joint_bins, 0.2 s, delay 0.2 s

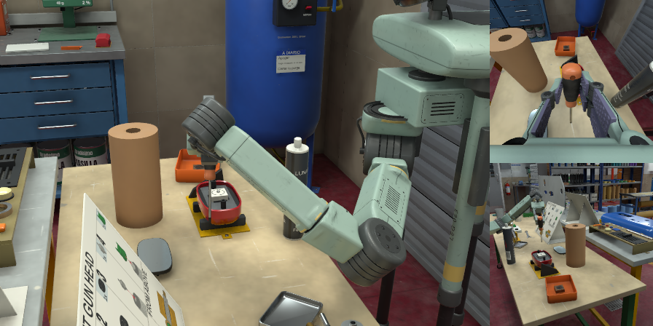R joints -65 79 53 101 44 95 48, 637 -10 244, -13 -83 -54, -99 17 -1, 30. Torso joints 619. Base. Camera 805 1086 690, -20 -90 -39, -98 21 1

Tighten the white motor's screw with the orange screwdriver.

140 120 127 123 115 128 133 0 128 128 128 128
